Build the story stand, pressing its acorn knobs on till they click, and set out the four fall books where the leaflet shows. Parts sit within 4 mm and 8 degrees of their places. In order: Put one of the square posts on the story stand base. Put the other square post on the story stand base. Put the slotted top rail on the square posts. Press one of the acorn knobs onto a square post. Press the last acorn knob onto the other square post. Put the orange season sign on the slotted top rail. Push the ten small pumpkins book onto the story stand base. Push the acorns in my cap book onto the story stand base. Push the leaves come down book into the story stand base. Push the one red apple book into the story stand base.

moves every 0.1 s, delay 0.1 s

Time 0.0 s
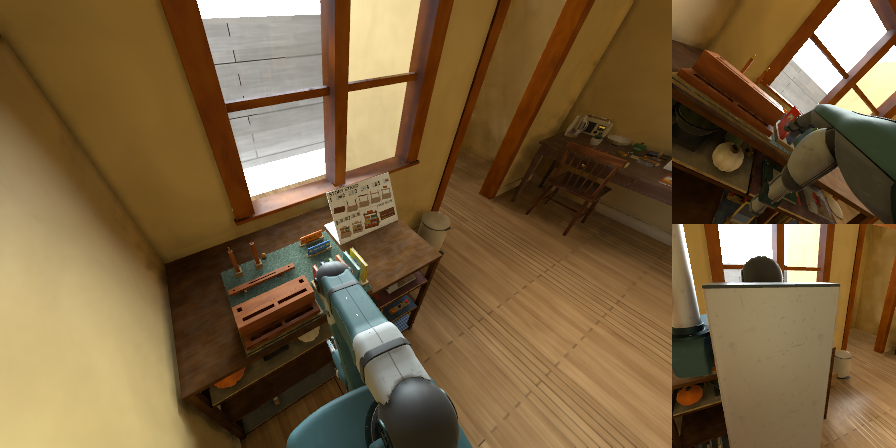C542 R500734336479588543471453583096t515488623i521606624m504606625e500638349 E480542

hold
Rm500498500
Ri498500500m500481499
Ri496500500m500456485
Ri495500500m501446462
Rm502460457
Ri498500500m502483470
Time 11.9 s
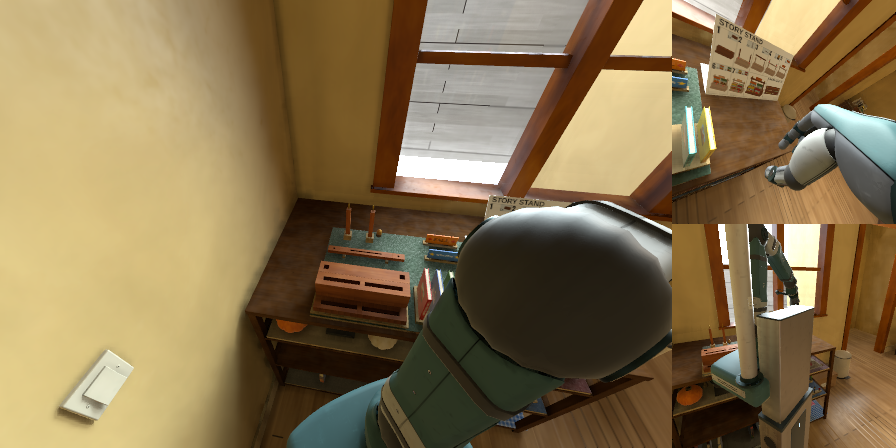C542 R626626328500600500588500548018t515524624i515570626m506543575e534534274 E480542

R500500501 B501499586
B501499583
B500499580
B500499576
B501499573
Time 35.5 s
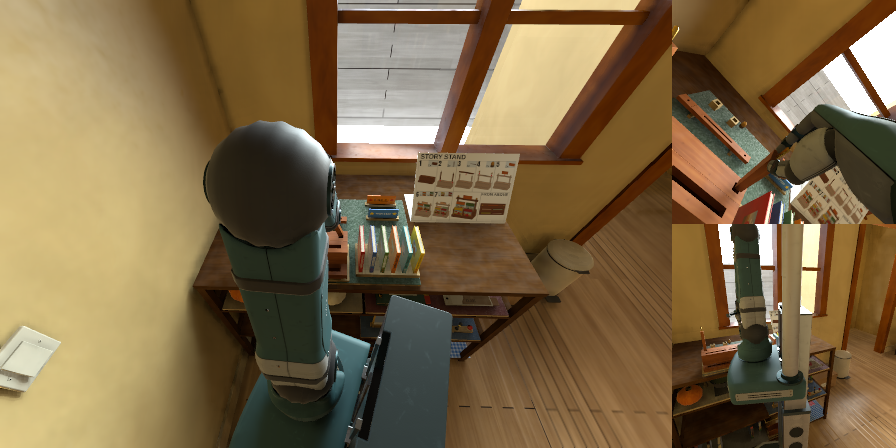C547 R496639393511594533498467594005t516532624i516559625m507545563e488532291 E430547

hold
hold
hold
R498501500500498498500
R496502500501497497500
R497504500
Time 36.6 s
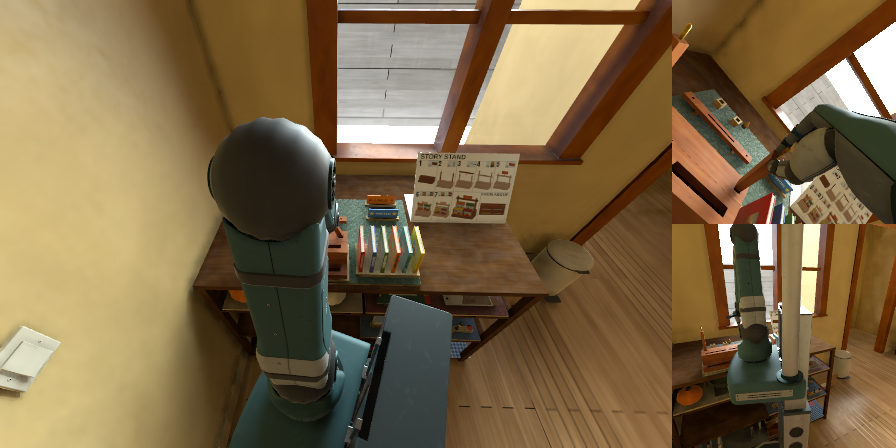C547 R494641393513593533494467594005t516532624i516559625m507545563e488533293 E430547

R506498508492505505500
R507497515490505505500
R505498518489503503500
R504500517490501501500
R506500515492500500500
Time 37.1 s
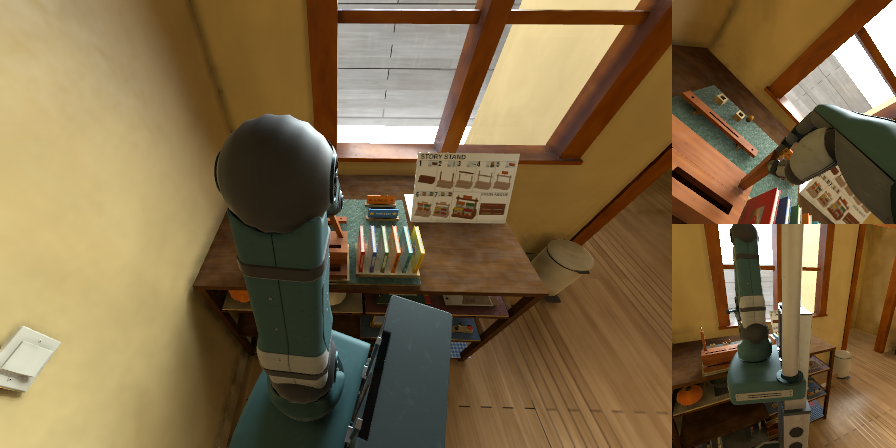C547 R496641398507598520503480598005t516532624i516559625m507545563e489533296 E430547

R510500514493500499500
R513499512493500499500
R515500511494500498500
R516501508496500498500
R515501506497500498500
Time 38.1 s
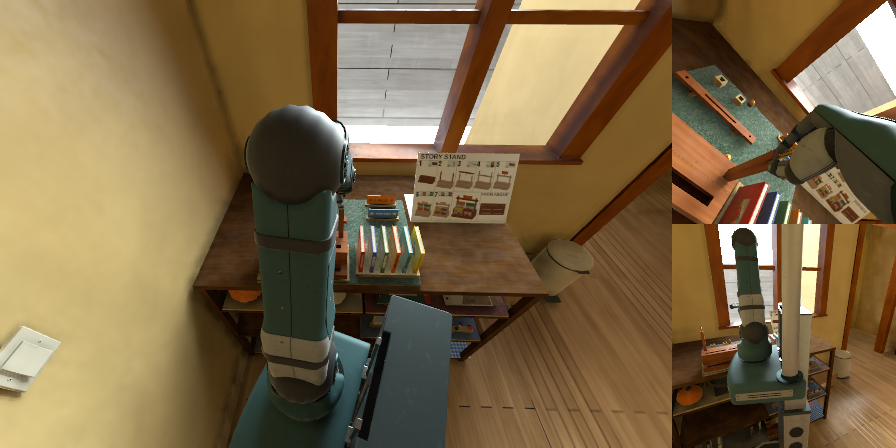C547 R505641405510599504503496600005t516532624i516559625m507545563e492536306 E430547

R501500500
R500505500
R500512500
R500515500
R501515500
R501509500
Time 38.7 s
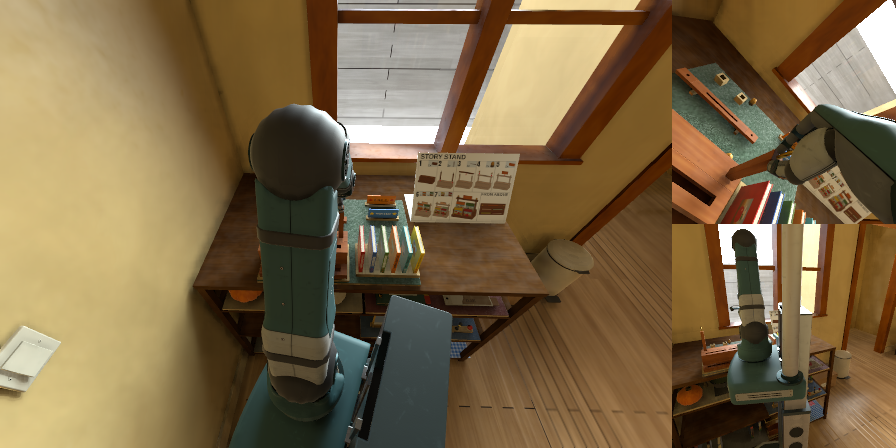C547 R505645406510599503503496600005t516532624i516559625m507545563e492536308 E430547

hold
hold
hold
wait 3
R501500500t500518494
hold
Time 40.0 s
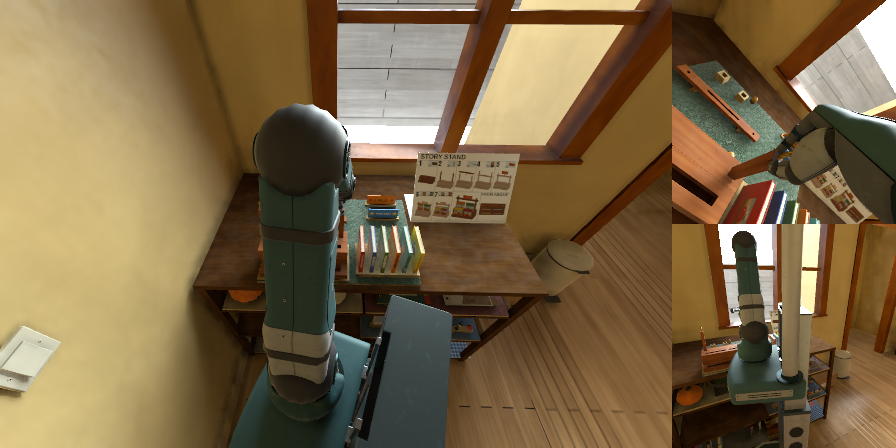C547 R505647406510599504503496600006t515531624i516559626m507545563e492537310 E430547

Rt500496500i499504500
Rt500491500i500511500m500500502
Ri500510499m500500504
Rt500497500i500506500m500499504
Rm500499508
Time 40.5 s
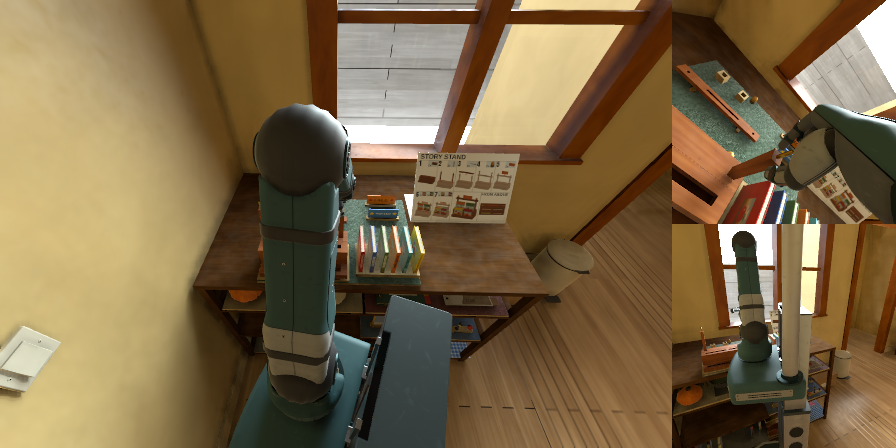C547 R506647406511599504503496600020t515522624i515570625m507545566e492537310 E430547

hold
Rm499500505
hold
hold
Rm500500501
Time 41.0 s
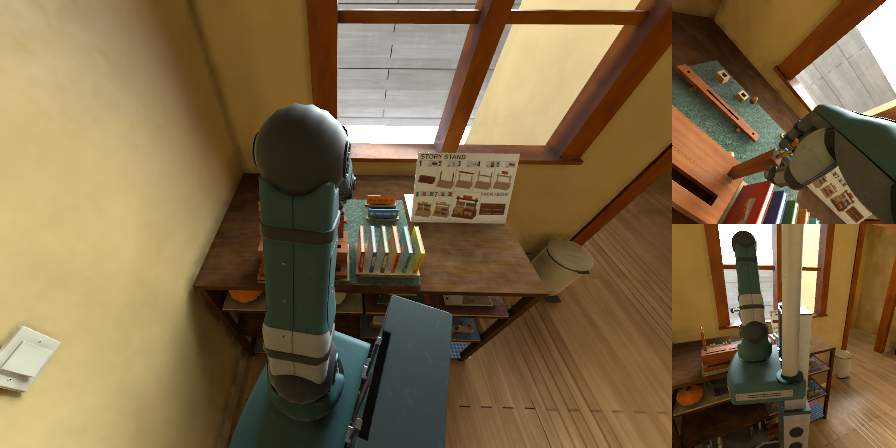C547 R506647406511599504503496600019t515523624i515571626m506544573e492537310 E430547

hold
R500496500t500495500i500504500
R500489500
R499477501
R498465502
R491466511500500502500
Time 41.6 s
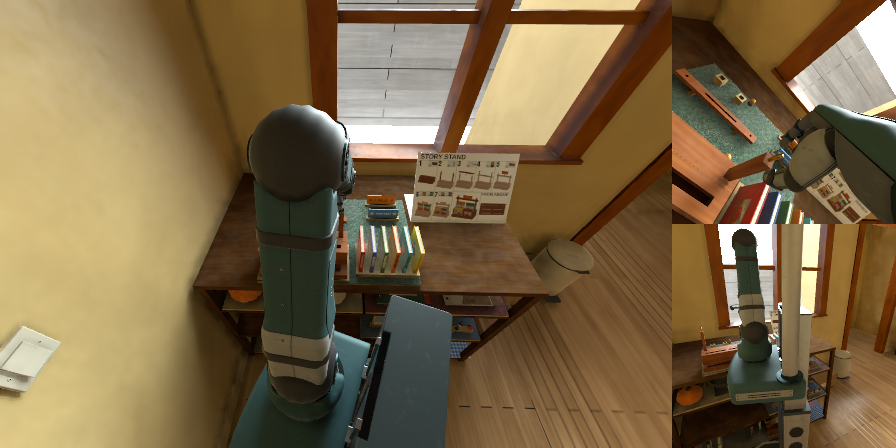C547 R505641406510599504503496600025t515519624i515575626m506543574e492536307 E430547

R480479526499499503500
R472504537499498504500
R470530538499499504500
R472546534500499504500
R474553531500500504500
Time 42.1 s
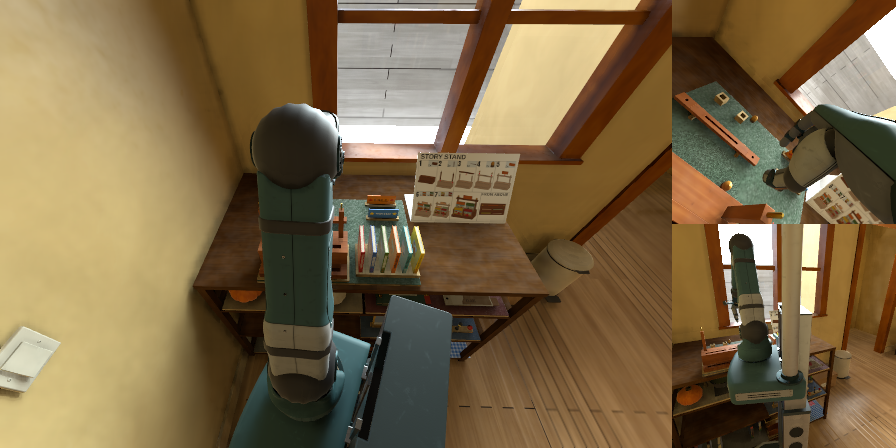C547 R494641420505600502501498600026t515518624i515575626m506544574e490539314 E430547

R475556530500500504500
R475557530500500504500
R475557530500500504500
R475556529500501504500
R477554528500501503500
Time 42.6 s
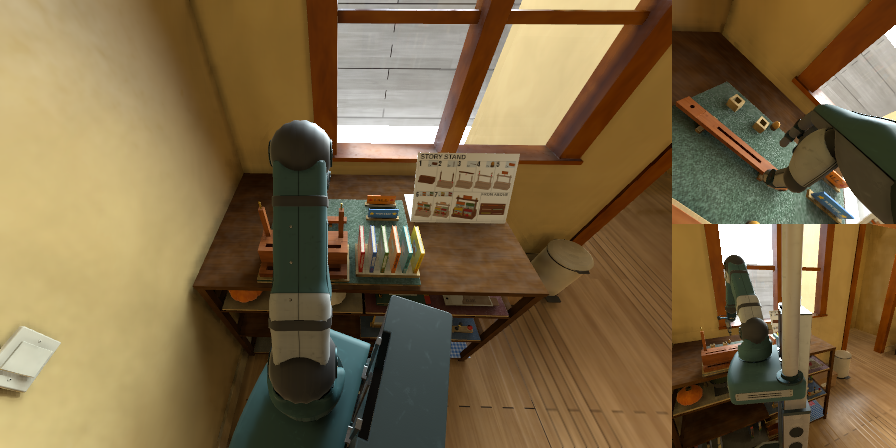C547 R482669435498600500502500600026t515518624i515575626m506544574e487555339 E430547

R479549525501500503500
R483540520501500502500
R488528514501501502500
R493516508
hold
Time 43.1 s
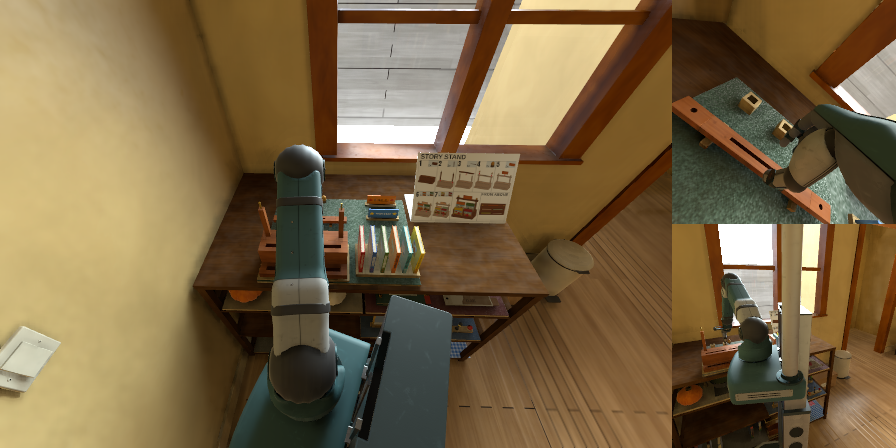C547 R473689446494600500503500600026t515518624i515575626m506544574e483574354 E430547

hold
R500500499500500500500
R500500500
hold
R500503500
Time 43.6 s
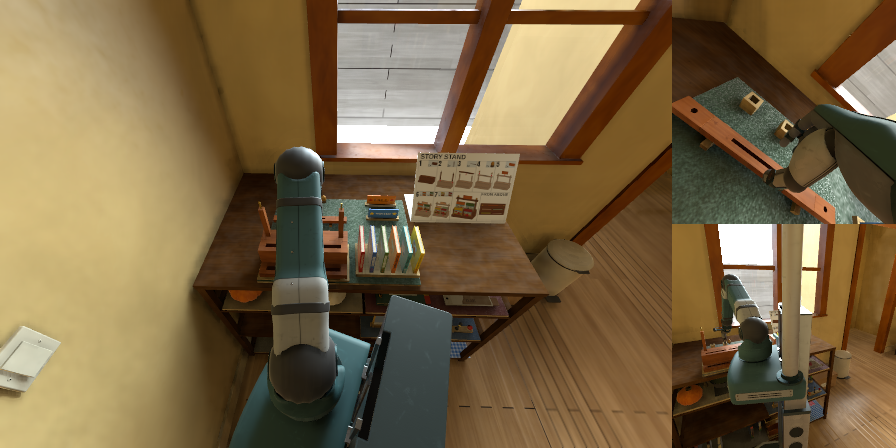C547 R473690446493600500503500600026t515518624i515575626m506544574e483575355 E430547

R500508499
R500515499
R500521500
R500522500
R500519500
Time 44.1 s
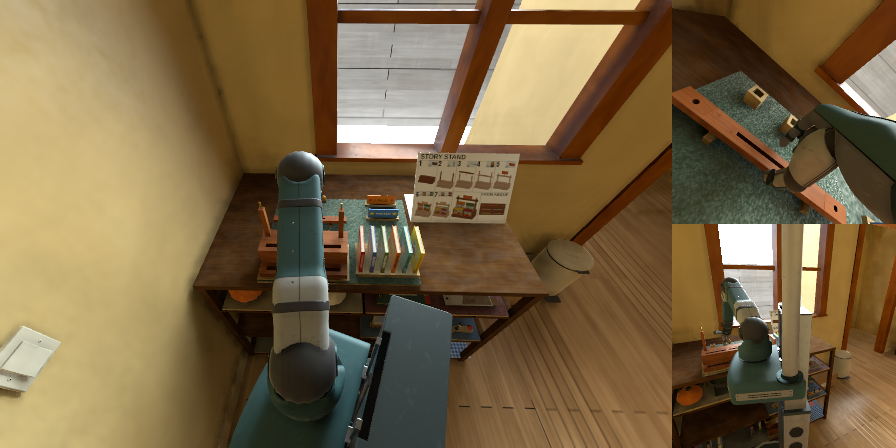C547 R473697446493600500503500600026t515518624i515575626m506544574e483579357 E430547

R500512500
R500506499
hold
hold
Rt500506500i500494500
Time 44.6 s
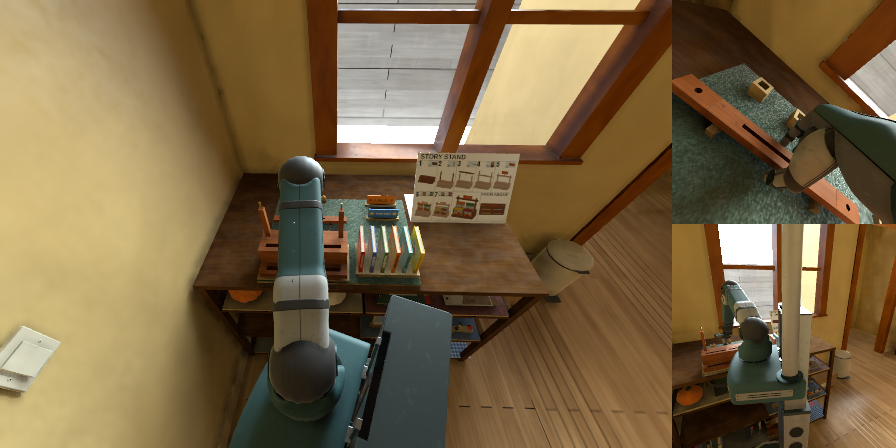C547 R473701446493600500503500600026t515518624i515575626m506544574e483583359 E430547

hold
R500500500t500505500i500493499
Rt500504500i500493499
Rt500504500
Rt500504500i500501500
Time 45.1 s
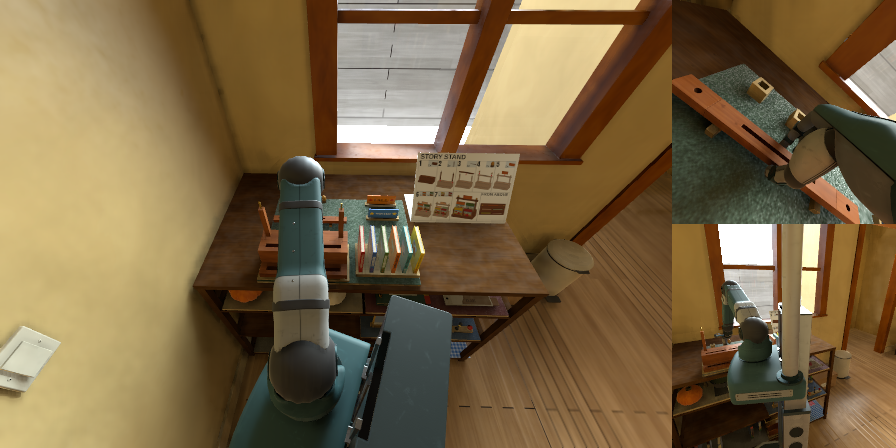C547 R473701446493600500503500600015t515525624i516566625m506543574e483583359 E430547

Rt500502500i500498500
Rt500507498i501492498m500500498
Rt501512496i502485496m500500497
Rt501514496i502485495m500500497
Rt501515496i502485495m500500497
Rm500500497
Rm500500497
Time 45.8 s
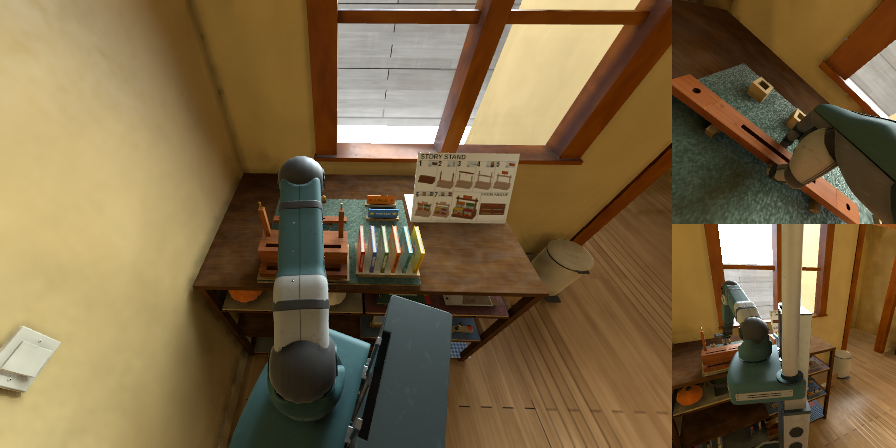C547 R473701446493600500503500600012t515527624i516564625m506544571e483583359 E430547

Rm500500497
hold
R500496499i501486496m500500497
R500490496
R500480491i502486496m500500497
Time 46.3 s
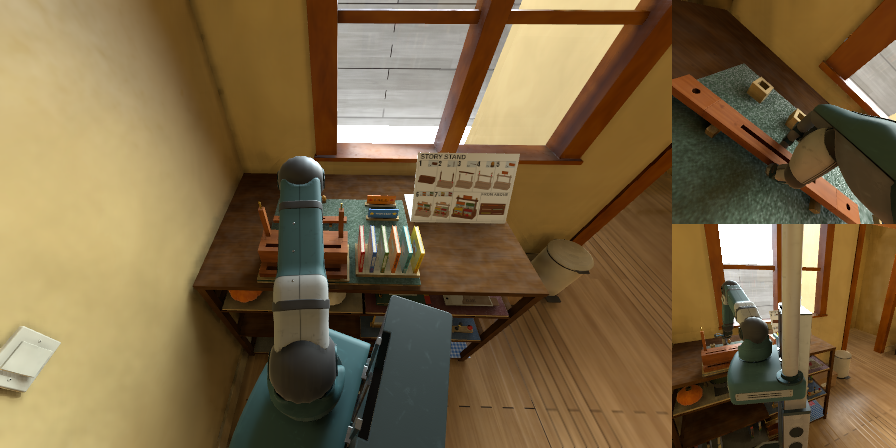C547 R473701446493600500503500600012t515527624i516564625m506544566e483582359 E430547

R500468486
R499458482
R499452479m500501499
R499449478
R500448478499501501500
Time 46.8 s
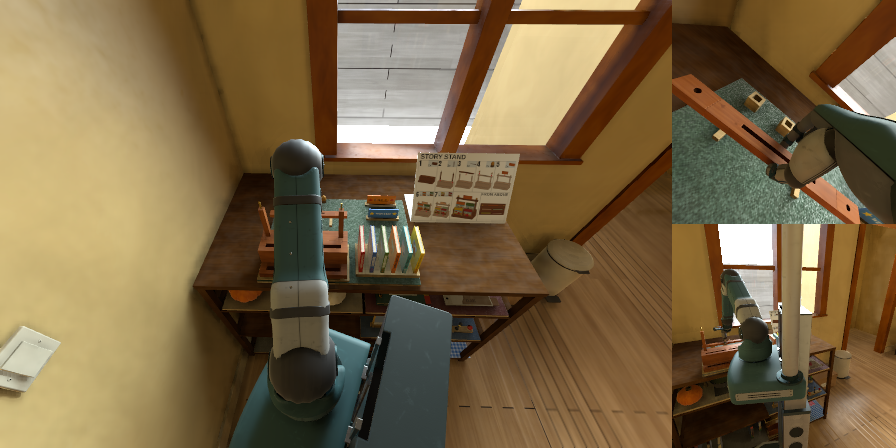C547 R473684439493600501502500600012t515527624i516565625m506544563e483567350 E430547

R499448478
R499449477
R499449477
R500448478
R500449477
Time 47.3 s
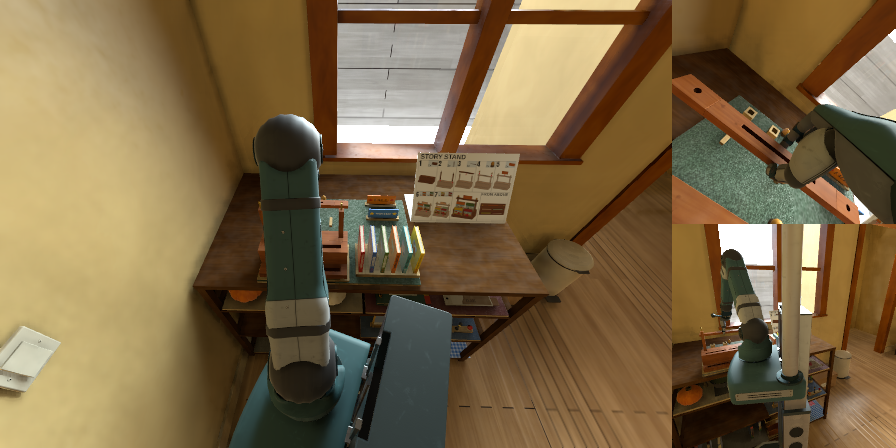C547 R472658427492600501503500600013t515527624i516565625m506545563e484548331 E430547

R499450475
R499455472500500501500
R499464468
R499479469
R499494476
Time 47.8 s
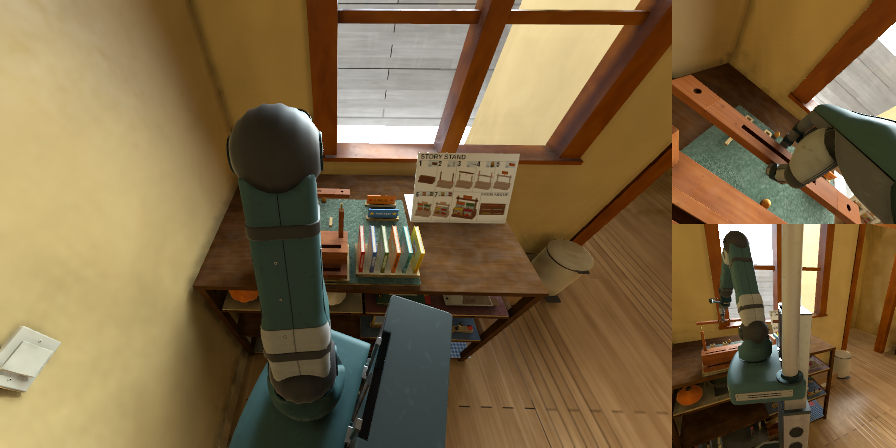C547 R472635414491600501503499600013t515527624i516565625m506545563e485537309 E430547

R499502486
R499503494
hold
hold
hold
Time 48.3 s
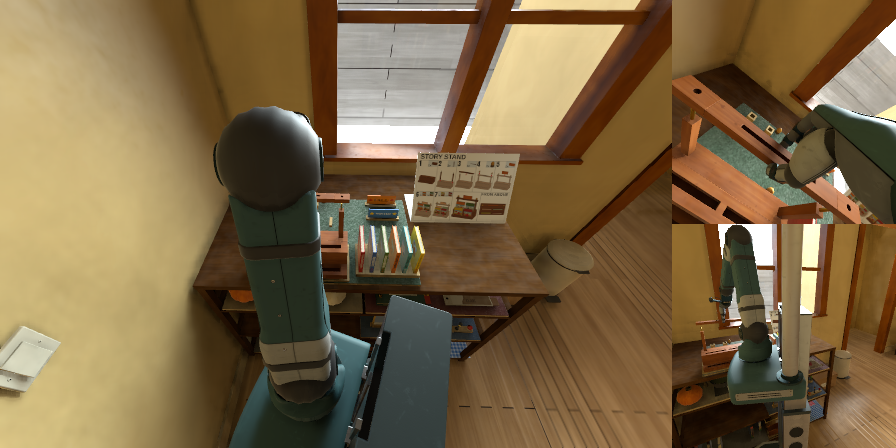C547 R472634406491600501503500600013t515527624i516565625m506545563e486535303 E430547

R499503500
R499507500
R499509500
R500509500
R500509499
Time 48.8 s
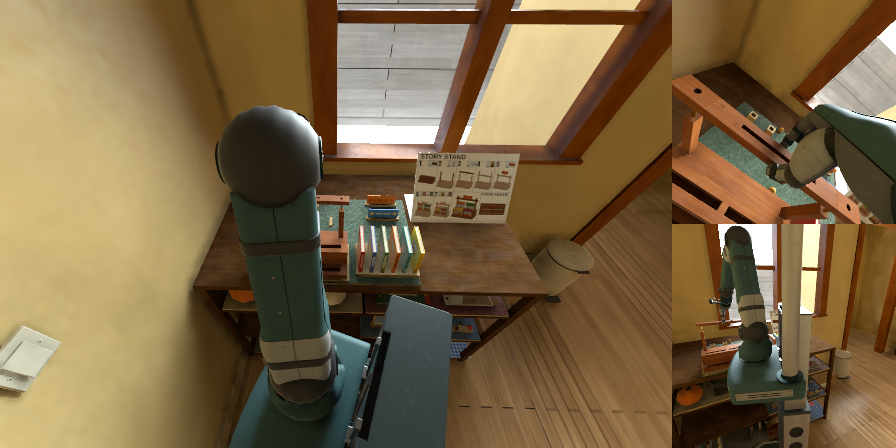C547 R472637407491600501503500600013t515527624i516565625m506545563e486535304 E430547

R500509499
R500506500
hold
hold
hold
R500505500
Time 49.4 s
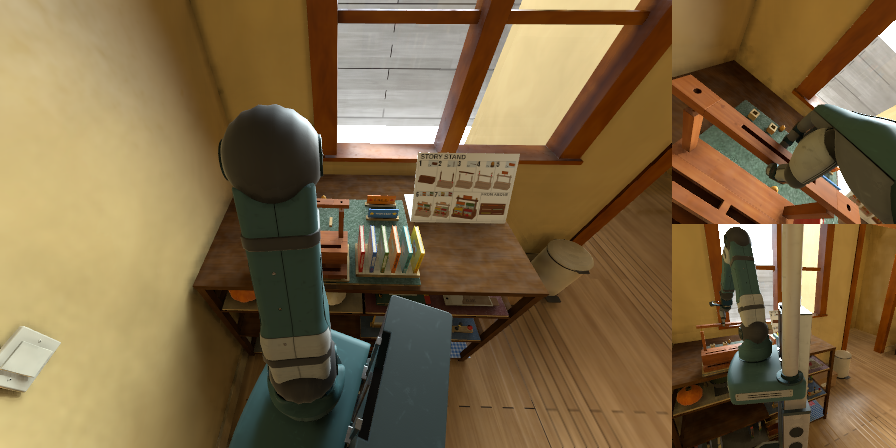C547 R472640406491600500503500600013t515527624i516565625m506545563e485536306 E430547

R500510500
R500513500
R500512500
R500508500
hold
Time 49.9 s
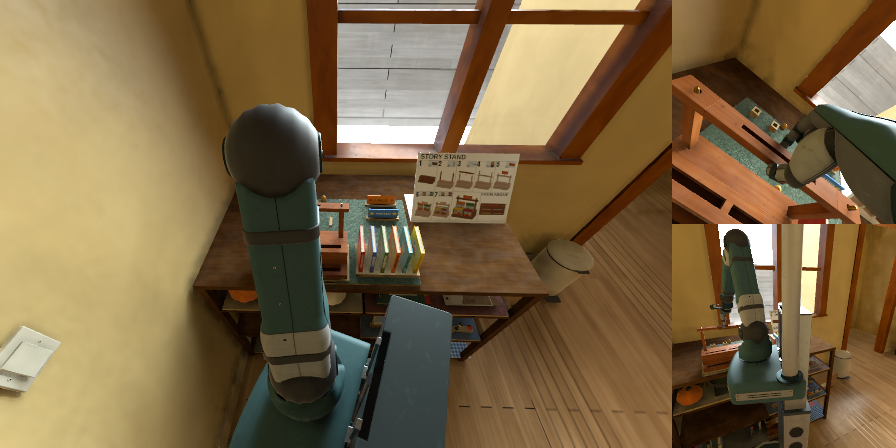C547 R472645407491600500503500600013t515527624i516565625m506545563e485537309 E430547

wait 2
Rt501507498i501493498
Rt501500500i500499500
Rt500498500i500502500
Rt500496500i500504500
Rt500494500i500508500m500499503
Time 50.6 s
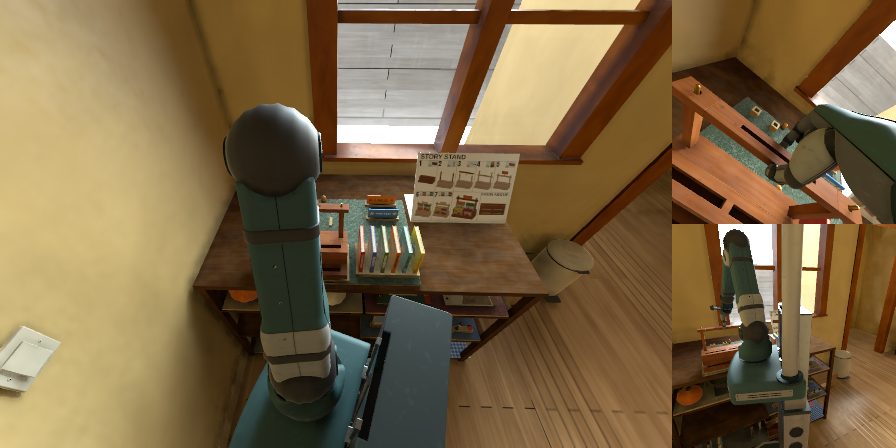C547 R472645406491600500503500600015t515525624i515566625m506545563e485537310 E430547

Rm500499506
Rt500497500m500500506
Rm500500506
Rm500500506
hold
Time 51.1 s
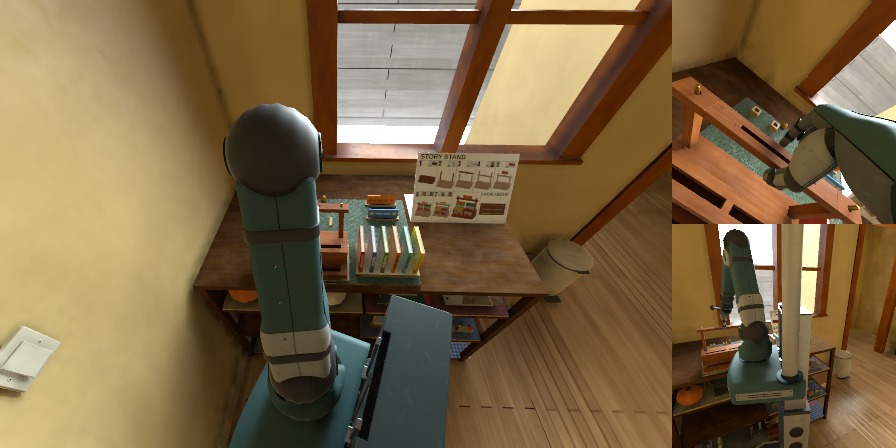C547 R472645407491600501503500600024t515520624i515574625m506544570e485537310 E430547

hold
R500493500
R500486502
R502478511t500505500i500495500
R505476524501500499500t500500501i499500500
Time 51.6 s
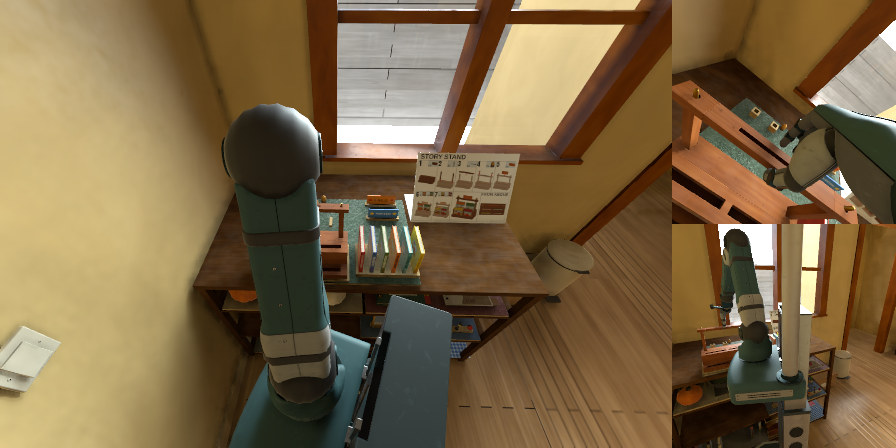C547 R472643407491600500503500600024t515520624i515574625m506544574e485536308 E430547

R508487541501500498500t500506499i500494499m500500499
R510503552501500498500t500499500i500501500m500500501
R511521555502500498500i500501500m500500501
R510532552502500498500
R510539548502499498500t500499500
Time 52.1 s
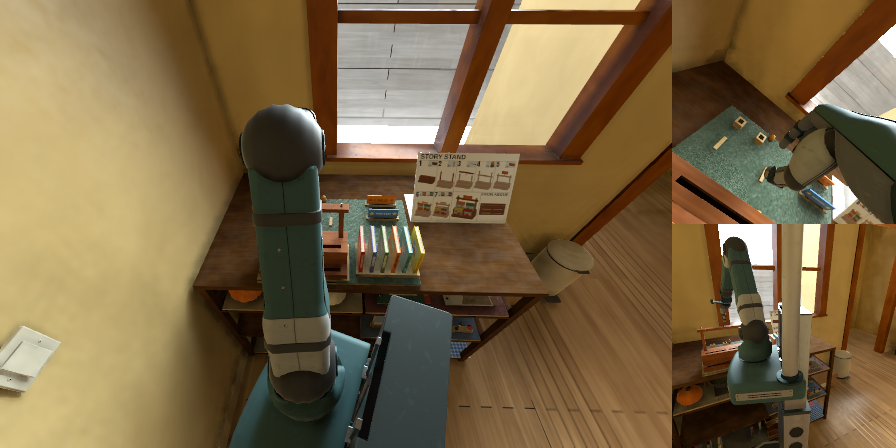C547 R476640427494600502503499600021t515522624i515572625m506544574e485542322 E430547

R510542546502499498500
R510544545503500498500
R510544545503500498500
R509544544502499498500
R509544545502499498500
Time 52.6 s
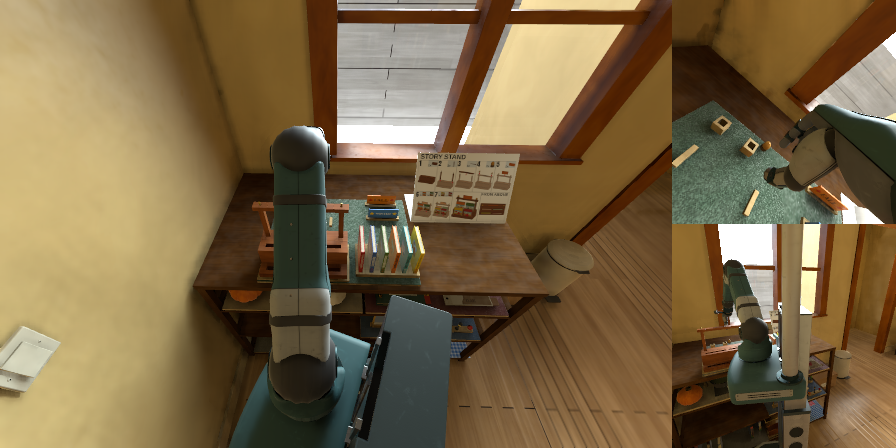C547 R480661451497600504502496600022t515521624i515573625m506544575e486561346 E430547

R509544545502499498500
R509543544503499498500
R509539540
R508534534502499499500
R505525525502499499500
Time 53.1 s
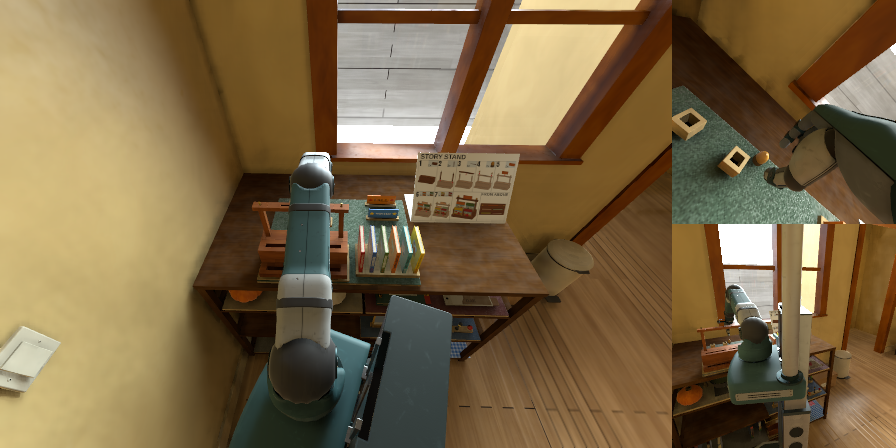C547 R485682473500600505500495600022t515521624i515573625m506544575e488591362 E430547

R503516516
R502507507
R501502502
R500500501501500500500
hold
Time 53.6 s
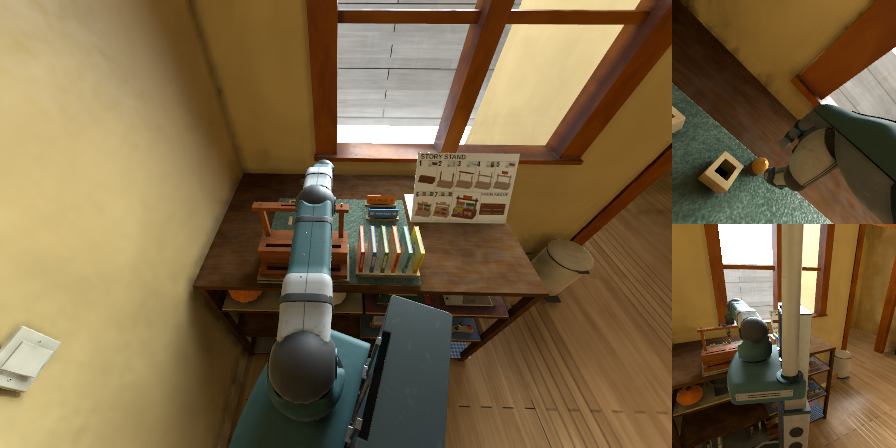C547 R486689480501600506499494600022t515521624i515573625m506544575e489607366 E430547

hold
R500505499
R500511499
R499519500
R499521500
